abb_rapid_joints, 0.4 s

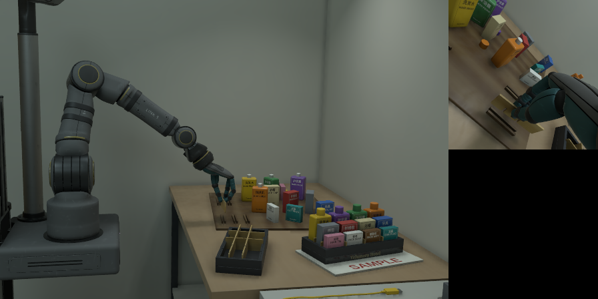R joints -92 25 -77 124 21 15 13, 476 123 73, 6 0 -100, 99 -12 6, 0, tips 13 33 105, 18 45 106, 4 47 105. Torso joints 517. Base. Camera 170 -1405 470, 19 97 -16, 98 -19 2
MoveAbsJ [-91.8,25.4,-76.9,123.7,21.0,14.5,12.9], vmax, fine, tool0;
g_MoveTo 0.2;
Set_thumb [12.5,33.1,105.3];
Set_index [17.6,45.1,106.3];
Set_middle [3.6,46.7,105.4];
Set_torso [517.1];
Set_base [0.0,0.0,0.0];

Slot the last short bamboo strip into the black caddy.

MoveAbsJ [-90.9,22.5,-77.5,122.7,18.9,15.8,10.9], vmax, fine, tool0;
g_MoveTo 0.0;
Set_thumb [12.8,37.3,103.7];
Set_index [17.3,41.9,105.8];
Set_middle [3.6,45.7,104.8];
Set_base [0.0,0.1,0.0];
